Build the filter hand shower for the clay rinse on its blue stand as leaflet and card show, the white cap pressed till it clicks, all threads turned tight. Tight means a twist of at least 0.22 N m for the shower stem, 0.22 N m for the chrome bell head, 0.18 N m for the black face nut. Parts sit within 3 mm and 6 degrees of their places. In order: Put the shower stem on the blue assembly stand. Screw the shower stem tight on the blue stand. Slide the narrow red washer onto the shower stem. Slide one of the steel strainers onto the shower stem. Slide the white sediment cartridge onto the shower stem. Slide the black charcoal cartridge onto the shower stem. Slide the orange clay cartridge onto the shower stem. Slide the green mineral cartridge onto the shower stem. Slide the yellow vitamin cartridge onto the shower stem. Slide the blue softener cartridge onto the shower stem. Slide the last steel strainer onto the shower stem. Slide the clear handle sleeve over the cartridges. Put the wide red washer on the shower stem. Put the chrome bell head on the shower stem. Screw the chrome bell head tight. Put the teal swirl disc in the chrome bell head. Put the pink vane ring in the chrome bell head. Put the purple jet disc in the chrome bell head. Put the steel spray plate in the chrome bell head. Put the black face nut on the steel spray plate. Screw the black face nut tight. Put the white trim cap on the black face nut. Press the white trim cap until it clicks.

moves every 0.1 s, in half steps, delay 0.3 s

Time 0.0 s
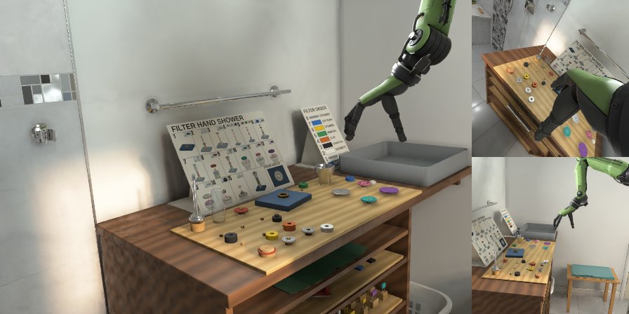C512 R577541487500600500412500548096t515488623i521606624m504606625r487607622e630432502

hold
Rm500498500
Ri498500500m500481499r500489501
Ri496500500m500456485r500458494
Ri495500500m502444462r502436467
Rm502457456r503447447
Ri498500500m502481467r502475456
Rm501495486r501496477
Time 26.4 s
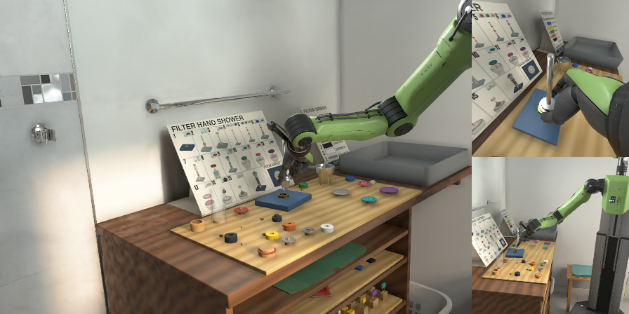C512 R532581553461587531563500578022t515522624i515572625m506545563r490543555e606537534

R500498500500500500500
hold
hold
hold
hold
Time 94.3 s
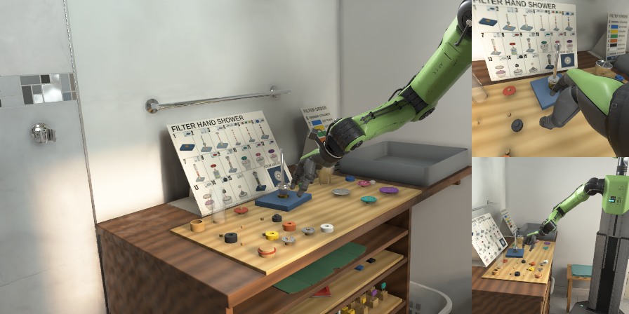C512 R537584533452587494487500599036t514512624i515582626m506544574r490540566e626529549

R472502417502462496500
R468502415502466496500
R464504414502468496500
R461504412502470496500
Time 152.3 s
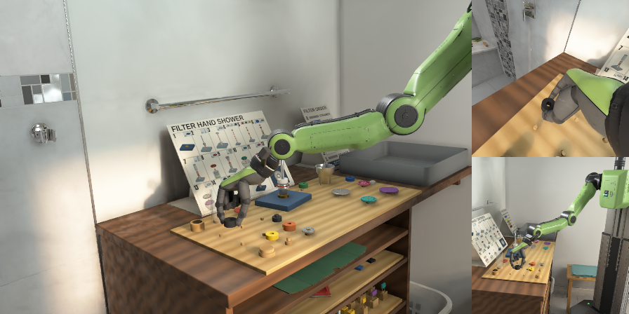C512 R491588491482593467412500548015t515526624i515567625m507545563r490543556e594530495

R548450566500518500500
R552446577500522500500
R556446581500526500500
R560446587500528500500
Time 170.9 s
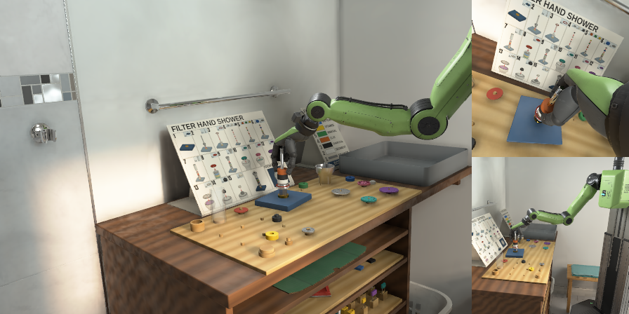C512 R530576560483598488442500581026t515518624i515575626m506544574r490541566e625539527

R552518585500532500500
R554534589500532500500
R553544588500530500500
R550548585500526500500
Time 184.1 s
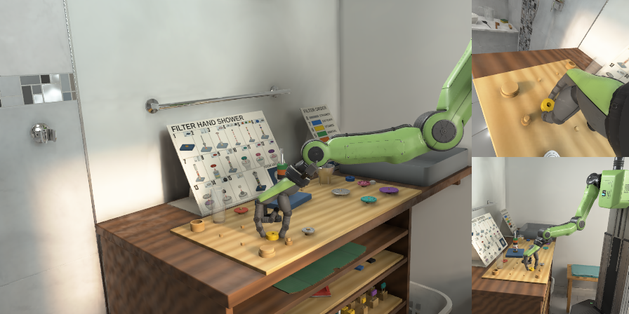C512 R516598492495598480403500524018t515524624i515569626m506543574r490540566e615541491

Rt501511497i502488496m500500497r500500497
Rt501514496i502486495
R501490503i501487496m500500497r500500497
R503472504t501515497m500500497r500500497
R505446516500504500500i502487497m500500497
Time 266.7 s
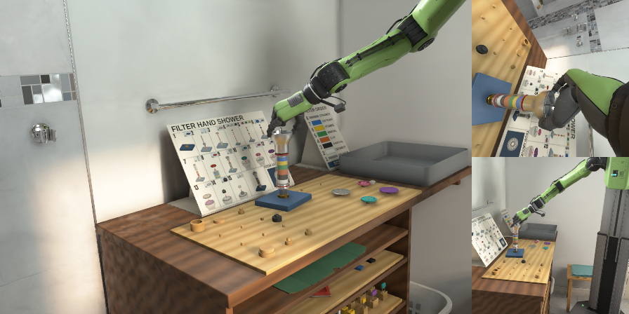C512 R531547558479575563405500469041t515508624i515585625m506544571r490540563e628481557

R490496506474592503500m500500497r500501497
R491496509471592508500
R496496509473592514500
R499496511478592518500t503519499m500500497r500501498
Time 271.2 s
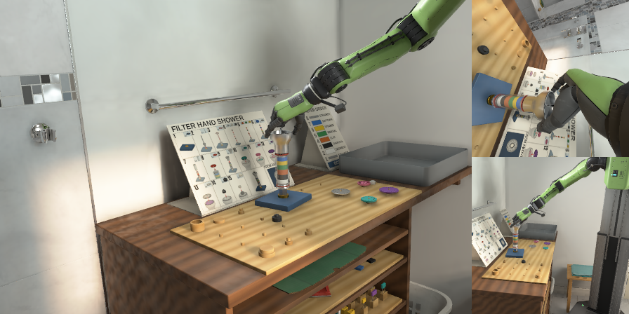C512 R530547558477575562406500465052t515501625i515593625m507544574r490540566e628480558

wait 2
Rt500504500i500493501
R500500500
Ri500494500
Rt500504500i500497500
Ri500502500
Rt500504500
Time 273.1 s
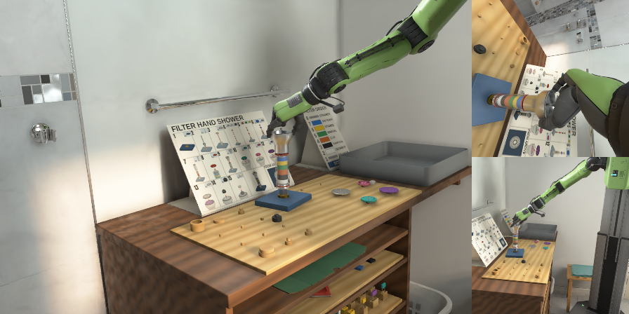C512 R530548558483576563403500475041t515509624i515586625m507544569r490541561e627484555

R494494508472592511500
R497494510477592515500t503518499m500500497r500501498
R500496509480592519500
R502496510485592522500
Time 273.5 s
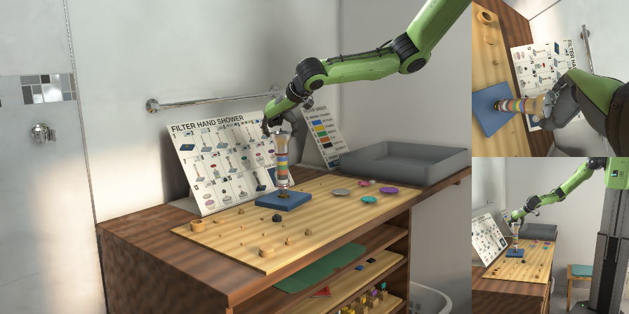C512 R530548558519585548407500537041t514508624i515585625m507544566r490542558e616496542

R503496508489592523500
R505496507493594523500
R505498507497594523500
R505498504501594521500
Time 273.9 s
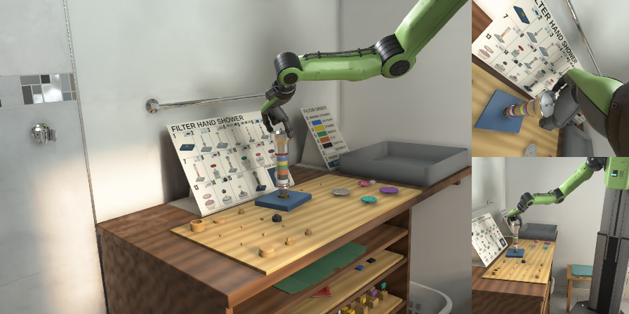C512 R530547559529594517449500586041t514509624i515586625m507544563r490542556e603497534

R505498503505596518500
R504498502506586514500
R504498500506572510500
R503498499504548506500
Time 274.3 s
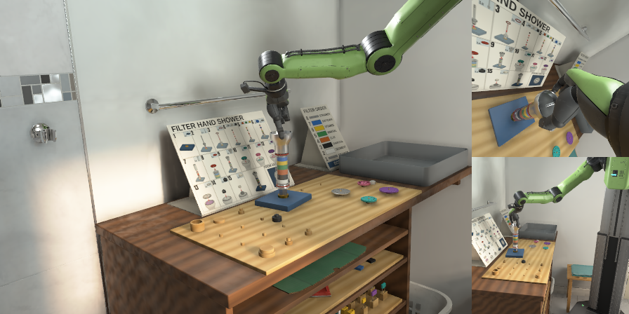C512 R530547559517598497514500599041t515509624i515586625m507544563r490542556e592493528

R503498499503524504500
hold
hold
R500500500500498500500t501513499i501485499m500501500
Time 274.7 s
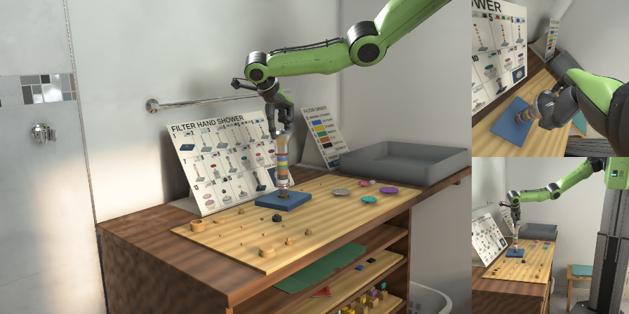C512 R530547559507600494562500579041t515509625i515586626m507544563r490542556e582487523

R500500500500496500500t500504500i500495500
R500500500500490500500t500499500i500501500m500499500
R500500500499478497500t499498500i500502500m500499500
R500500500496448494500t499497500i500503500
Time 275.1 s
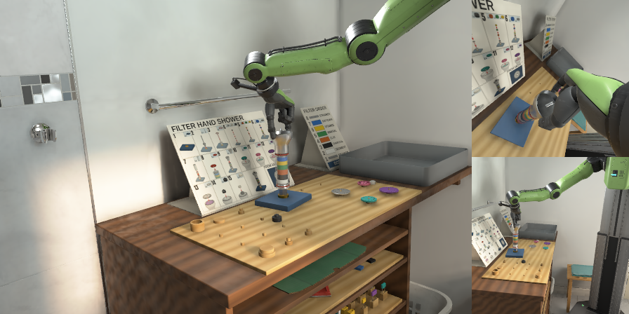C512 R530547559507600494564500577041t516509625i515586626m507544563r490542556e582487523

R497500501495422488500t499496500i500504500
R498500499495408484500t499494500i500505500m500500505r500499504
R497500496498406481500i500503500m500500506r500499505
R495502496502406479500m500500506r500500507
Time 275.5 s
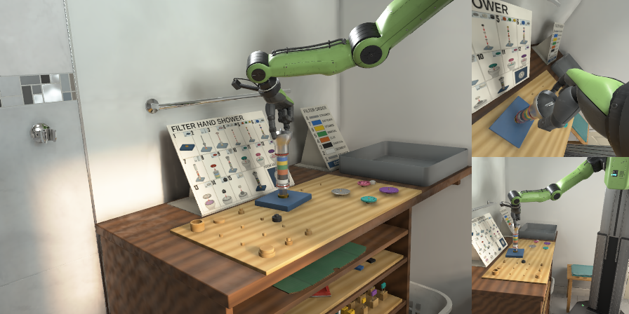C512 R530547559510599495548500588045t516507625i515589625m507544563r490542556e586490525

R494502495504406478500m500500506r500499506
R495502491509408478500m500500505r500499505
R498502490513408478500
R500502491517410479500m500500502
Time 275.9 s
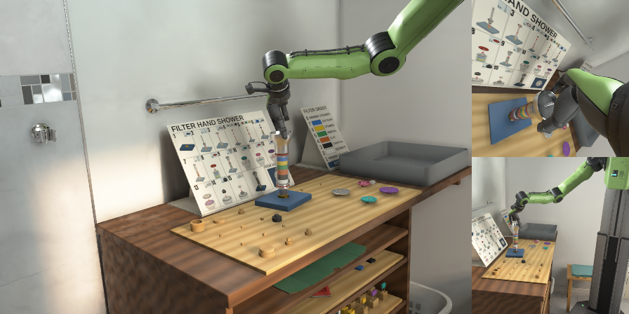C512 R530547559524597505483500599052t515501625i515593625m507543569r490542561e598495531

R503504490522410482500
R504504491525410486500
R506504492528408489500
R508506493527408495500
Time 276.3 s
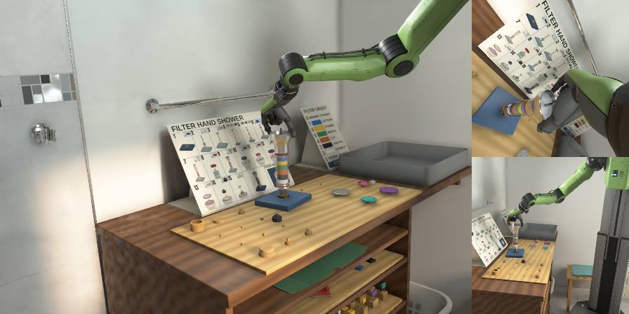C512 R530547559528591532426500567052t515501625i515593625m507543573r490541566e609497538

R509506495523412498500
R510504498515426501500
R507502499508444502500
R505502498502468501500
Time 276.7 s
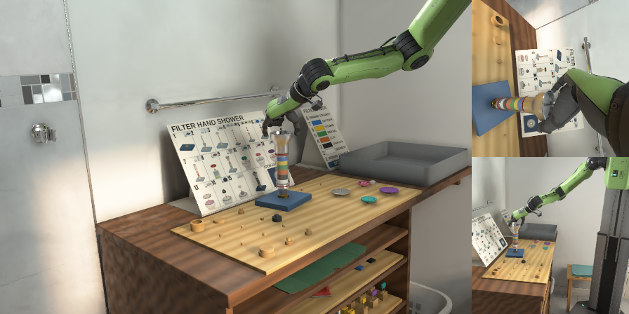C512 R530547559504580560400499507052t515501625i515593625m507543574r490541566e622492548

hold
hold
hold
Rt500503500i500496500
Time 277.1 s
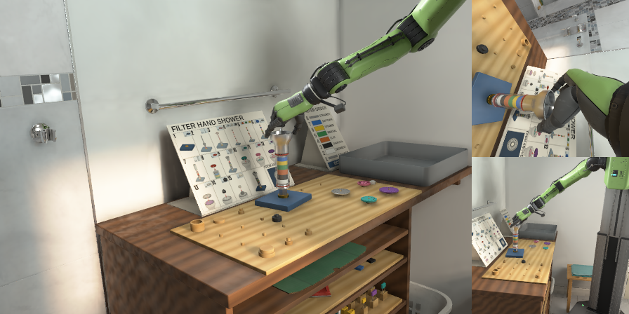C512 R531547558477575562406500465052t515501625i515593625m507543574r490541566e628480558

Rt500504500
Rt500504500i500496500
Rt500504500i500496500
Rt500504500i500495500
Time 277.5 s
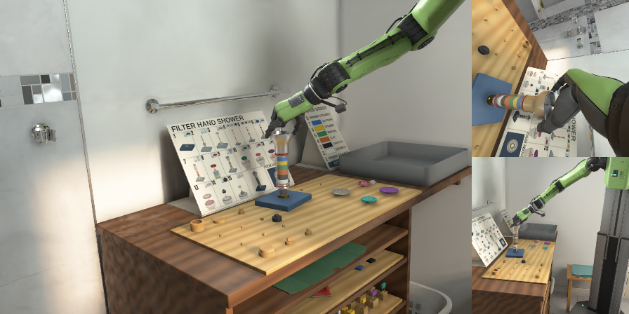C512 R531548558477575562406500465052t515501625i515592625m507543574r490541566e628480558

Rt500504500
R500500500t500504500i500501500
Rt500503500i500496500
Rt501509500i501489500m500500498r500500498
Rt501515499i502481499m500500497r500500497
R498500499500502500500t501517499m500500497
R498500499500508500500t500518499i501481499m500500497r500500497
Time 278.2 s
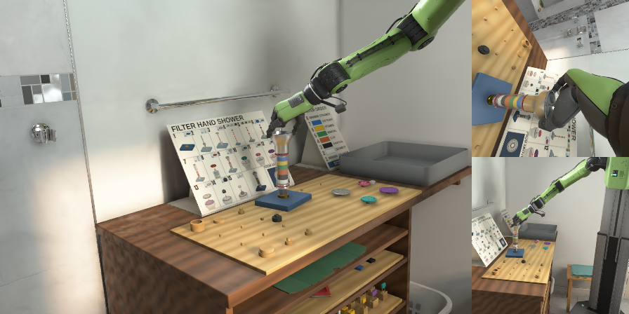C512 R531548558477575562406500465043t515507624i515587625m507543574r490541566e628480558

R498500499498520499500m500500497r500500497
R496500500492548498500t501518499m500500497
R490498502485574499500m500500497r500500497
R489498504478588500500
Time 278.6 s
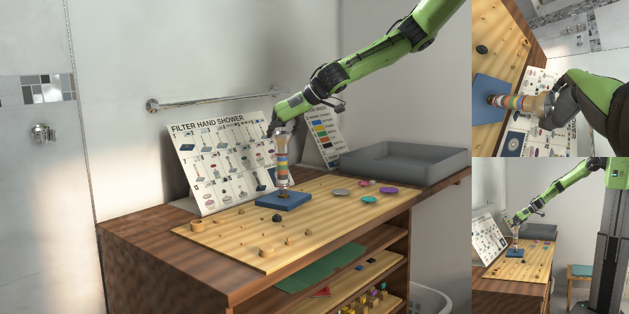C512 R531548558479575563405500469041t515508625i515585625m507543570r490541562e628481557

R490496506474592503500m500500497r500501497
R493496510473592509500
R497496512474592512500
R499496511479592516500t504518498m500501498r500501499
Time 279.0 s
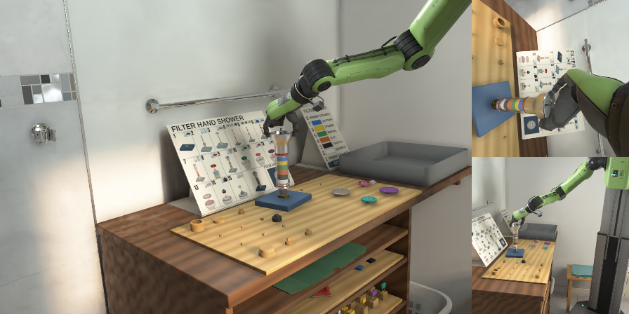C512 R530548558511583555402499521041t513508625i514585626m507543567r490541559e621493547

R502496510481592520500
R503498508487592522500
R503498508490592524500
R505498507495594524500t501517499i502481498m500501499r500501499
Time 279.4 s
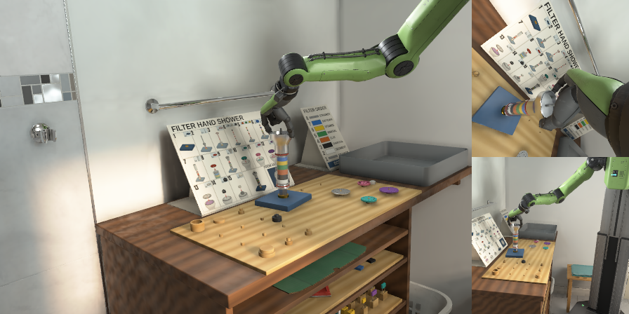C512 R530547559529592524436500577041t515509625i514586626m507544564r490542557e607497536

R505498504498594521500
R505498503502594519500
R505498503505592516500
R504498500507580512500
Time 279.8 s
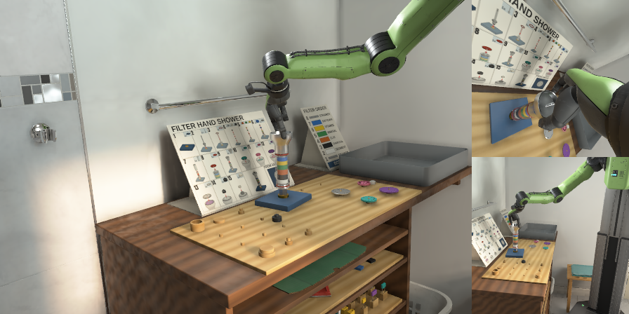C512 R530547559523597502489500599041t515509624i515586626m507545563r490543556e596495531

R503498499506562510500
R503498499505536504500
hold
hold
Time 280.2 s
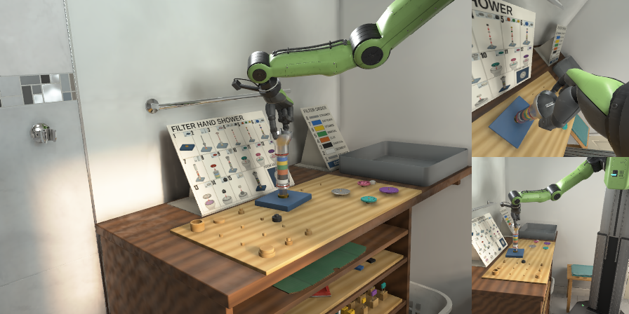C512 R530547559509599494555500583042t515509625i515586625m507545563r490543556e585490525

hold
R500500500t500508500i500490500
R500500500500496500500t499500500i499500500
R500500500500488500500t500499500i500502500
R499500502499476497500t500497500i500502500
R499500502496448494500t500496500i501503500
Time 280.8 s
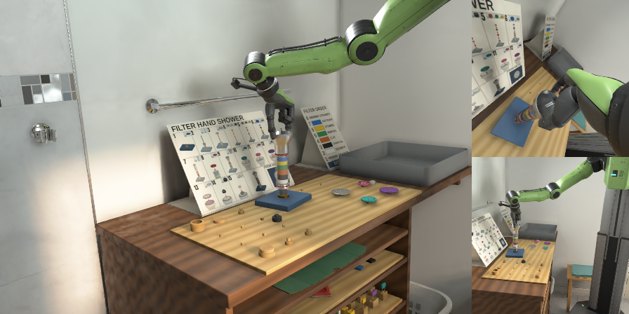C512 R530547559507600494564500577042t516509625i515586625m507545563r490543556e582487523

R496500503495420488500t500494500i501505500m500499503r500499502
R497502501496408485500i500504500m500499506r500499505
R496500498498406481500r500499505
R495500496502406479500m500500506r500499505
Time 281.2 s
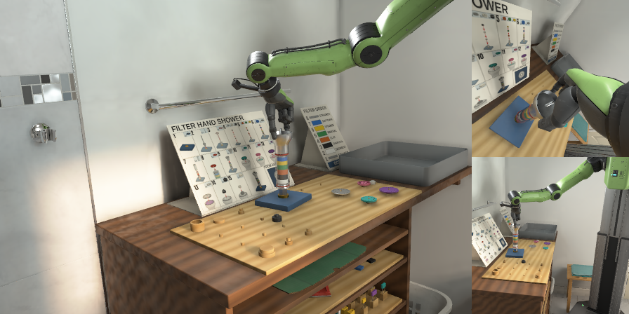C512 R530547559510599494548500588046t516506625i515589625m507545563r490543555e586490525

R495502493504406478500m500500505r500499505
R497504492509408478500m500499505r500499505
R497502492513408478500t499499500r500499504
R500502491517408479500
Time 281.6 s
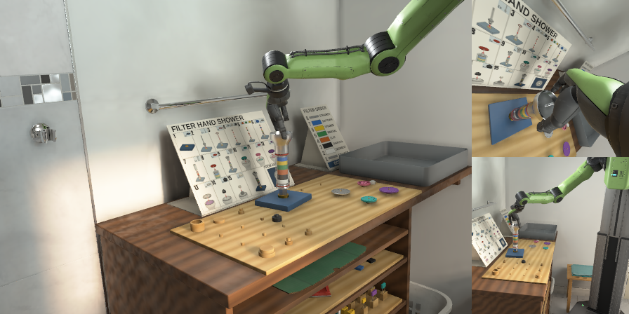C512 R530547559524597504483500599052t516501625i515593625m507544569r490542561e598495531

R503504490522410482500
R504504491525410486500
R506504492528410489500
R508504493527410495500
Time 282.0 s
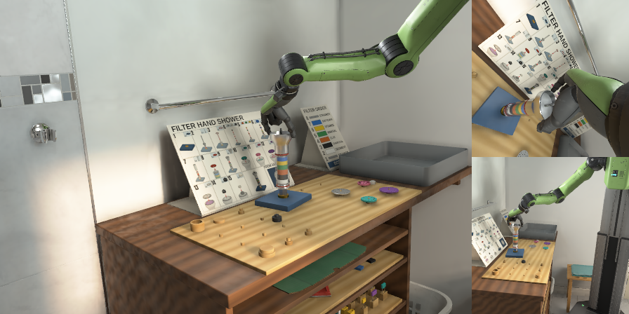C512 R530547559529592528431500572052t515501625i515593625m507543574r490541566e609497538

R509506495523412498500
R511504496515424501500
R508504497508444502500
R504502500502470501500
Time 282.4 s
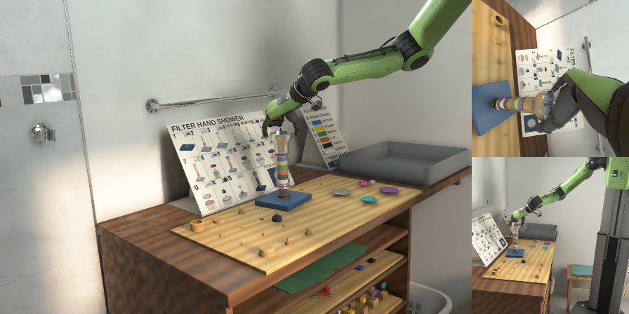C512 R530547559504580560400500507053t515500625i515593625m507543574r490540566e622492548

R502502501500490500500
hold
hold
Rt500503500i500495500
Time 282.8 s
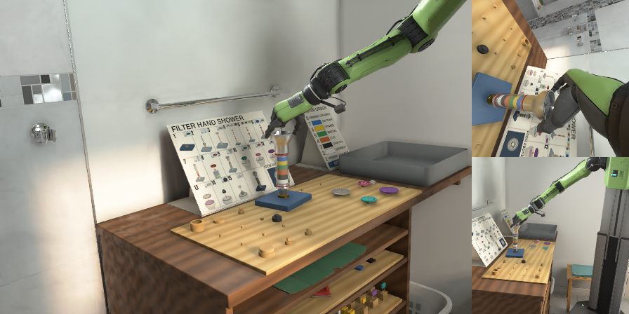C512 R531548558478575563406500467053t515500625i515593625m507543574r490540566e628481558

Rt500504500i500494500
hold
Rt500504500i500494500
Rt500504500i500494500
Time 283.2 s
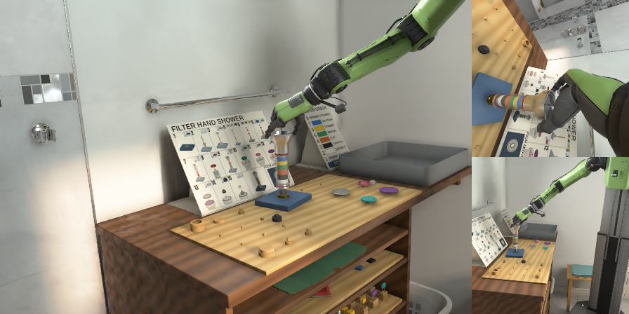C512 R531548558477575562406500465052t515501625i515592625m507543574r490540566e628480558

Ri500499500
Rt500503500
Rt500502500i500496500
Rt501508500i501488500m500500498r500500498
